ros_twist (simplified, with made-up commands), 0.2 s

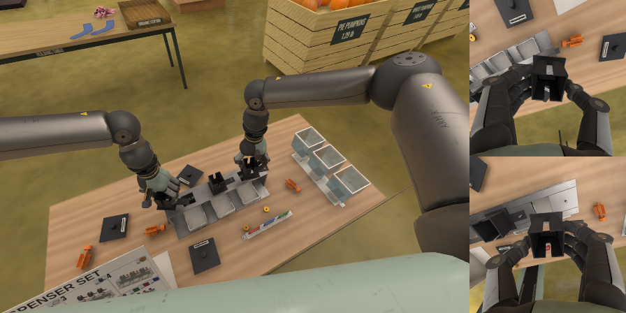R 542 -122 248, 0 0 -100, 12 -99 0, 47, tips 0 -33 145, 23 31 147, 0 31 147, -23 31 147. L 450 197 248, -1 1 -100, 14 99 0, 47, tips 0 34 145, 23 -31 147, 0 -31 147, -23 -32 147. Base. Camera 130 -8 863, 59 -7 -80, -12 -99 0

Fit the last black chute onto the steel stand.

right_twist: {linear: {x: 0.100, y: 0.057, z: -0.065}, angular: {x: 0.03, y: -0.01, z: 0.73}}
right_gripper: {position: 0.032}
right_thumb: {thumb_x: 0.000, thumb_y: 0.000, thumb_z: 0.000}
right_index: {index_x: 0.000, index_y: 0.000, index_z: 0.000}
right_middle: {middle_x: 0.000, middle_y: 0.000, middle_z: 0.000}
right_ring: {ring_x: 0.000, ring_y: 0.000, ring_z: 0.000}
left_twist: {linear: {x: 0.088, y: -0.161, z: -0.004}, angular: {x: 0.00, y: -0.04, z: 1.25}}
left_gripper: {position: 0.032}
left_thumb: {thumb_x: 0.000, thumb_y: 0.000, thumb_z: 0.000}
left_index: {index_x: 0.000, index_y: 0.000, index_z: 0.000}
left_middle: {middle_x: 0.000, middle_y: 0.000, middle_z: 0.000}
left_ring: {ring_x: 0.000, ring_y: 0.000, ring_z: 0.000}
cmd_vel: {linear: {x: 0.000, y: 0.000}, angular: {z: 0.00}}
